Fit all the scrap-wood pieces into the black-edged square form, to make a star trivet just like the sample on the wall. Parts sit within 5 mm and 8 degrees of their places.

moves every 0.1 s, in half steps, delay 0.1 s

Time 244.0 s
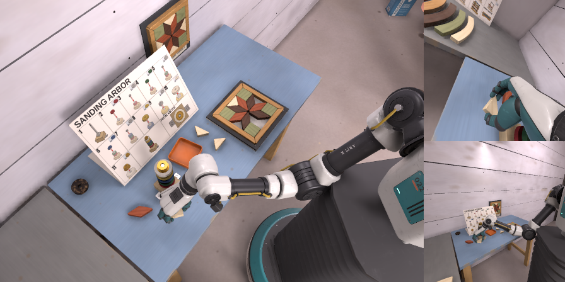C561 R486745321499600501419499441036t515520624i524571625m506572625r491540563l478539557e583715339

R569498564499464498500
R568498566499462498500
R566498567499464498500
R564498568499464498500
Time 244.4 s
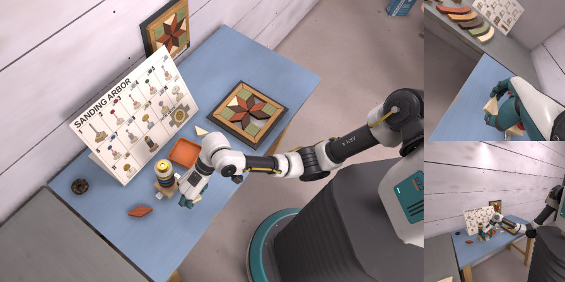C561 R500745334499600500436500423036t515520624i524571625m506572625r491540563l478539557e590719358

R559496567500464500500
R556496568500466500500
R552498571499466498500
R551498574499466498500
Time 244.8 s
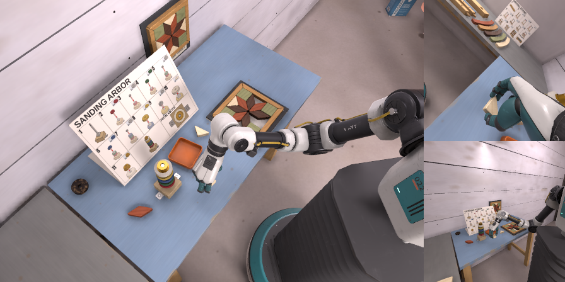C561 R511745348499600501456500410036t515520624i524571625m506572625r491540563l478539557e597715380

R550498576499464498500
R549498581499464498500
R549498585500462500500
R545498588500462500500
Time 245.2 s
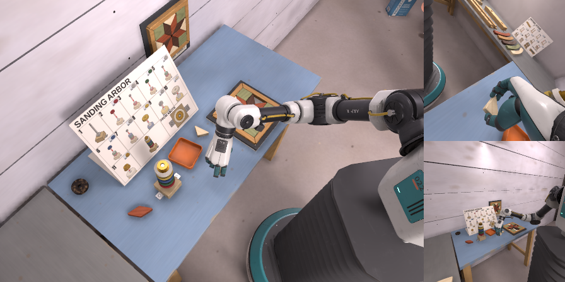C561 R521745363499600500480500402036t515520624i524571625m506572625r491540563l478539557e602704402

R543496587500462500500
R538496586499462498500
R536496585501464497500
R531496584502466499500
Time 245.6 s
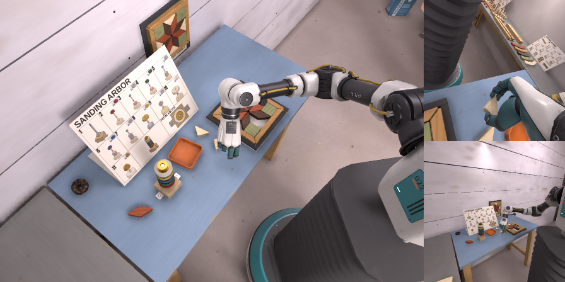C561 R530745381499600500507500400036t515520624i524571625m506572625r491540563l478539557e604690414

R530498585502466499500
R527500584499466498500
R524504582499466498500
R521508571502472499500
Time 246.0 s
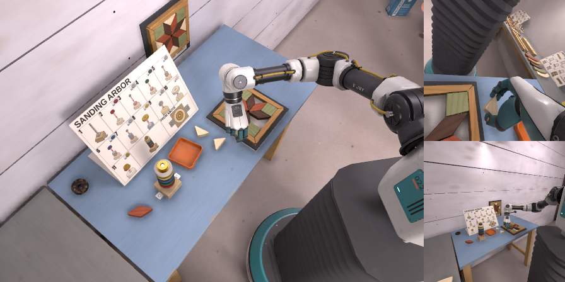C561 R535745398499600500530500405036t515520624i524571625m506572625r491540563l478539557e603684418

R515512554502478499500
R509512535502486499500
R506512519502492499500
R503508510502496499500
